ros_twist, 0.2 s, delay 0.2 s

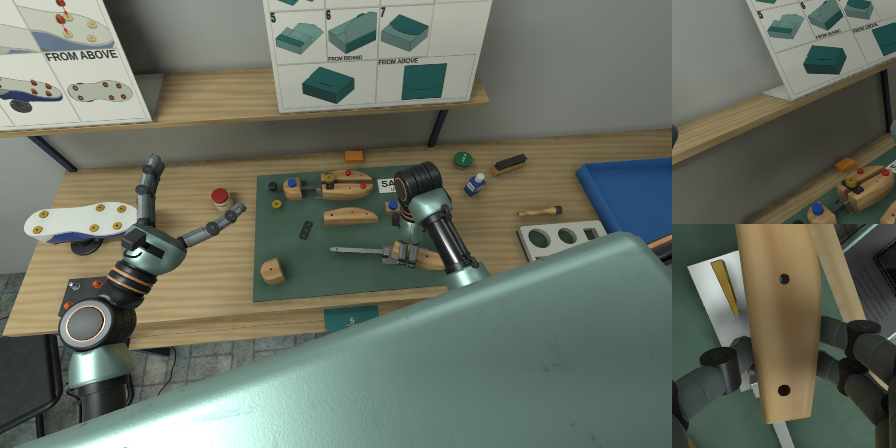R 344 -294 93, -22 -5 -97, -80 59 15, 30, tips 0 -24 145, 12 25 146, -12 22 146. L 467 99 386, 71 -70 10, -65 -70 -31, 126, tips 0 75 145, 12 -74 147, -12 -74 147. Base. Camera 113 -21 821, 44 -15 -88, -33 -95 0

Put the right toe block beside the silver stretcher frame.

right_twist: {linear: {x: 0.001, y: -0.001, z: -0.021}, angular: {x: 0.00, y: 0.00, z: 0.00}}
right_gripper: {position: 0.015}
right_thumb: {thumb_x: 0.000, thumb_y: 0.000, thumb_z: 0.000}
right_index: {index_x: 0.000, index_y: 0.000, index_z: 0.000}
right_middle: {middle_x: 0.000, middle_y: 0.000, middle_z: 0.000}
left_twist: {linear: {x: 0.000, y: 0.000, z: 0.000}, angular: {x: 0.00, y: 0.00, z: 0.00}}
left_gripper: {position: 0.126}
left_thumb: {thumb_x: 0.000, thumb_y: 0.000, thumb_z: 0.000}
left_index: {index_x: 0.000, index_y: 0.000, index_z: 0.000}
left_middle: {middle_x: 0.000, middle_y: 0.000, middle_z: 0.000}
cmd_vel: {linear: {x: 0.000, y: 0.000}, angular: {z: 0.00}}
